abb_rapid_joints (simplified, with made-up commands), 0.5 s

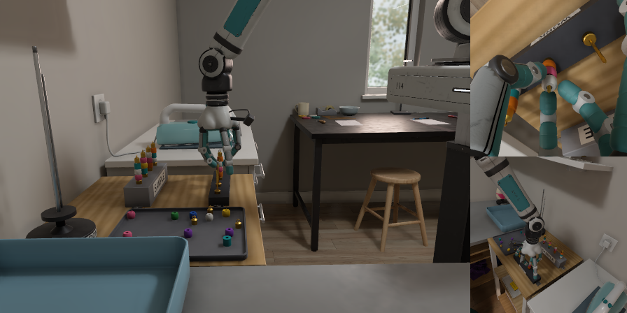R joints 27 45 100 0 35 -19, 544 -246 73, 0 0 -100, 99 -15 0, 18, tips 0 -17 147, 89 -29 145, 10 14 146, -10 14 146, -89 -29 145. Torso joints 748. Base. Camera 632 669 313, -14 -96 -24, -99 15 -2
MoveAbsJ [27.0,45.5,99.7,0.2,34.8,-18.9], v10, fine, tool0;
g_MoveTo 18.3;
Set_thumb [0.0,-16.7,146.5];
Set_index [89.0,-28.9,144.9];
Set_middle [10.4,14.3,145.9];
Set_ring [-10.3,13.6,146.0];
Set_little [-89.5,-28.9,145.3];
Set_torso [747.9];
Set_base [0.0,0.0,0.0];

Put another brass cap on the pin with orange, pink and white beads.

MoveAbsJ [20.8,39.9,101.9,0.1,38.2,-26.5], v150, fine, tool0;
g_MoveTo 18.9;
Set_thumb [0.0,-16.6,145.5];
Set_index [112.5,-36.9,128.9];
Set_middle [9.9,14.8,146.0];
Set_ring [-10.1,14.5,146.1];
Set_little [-113.1,-36.6,129.2];
Set_base [-0.1,0.0,0.0];
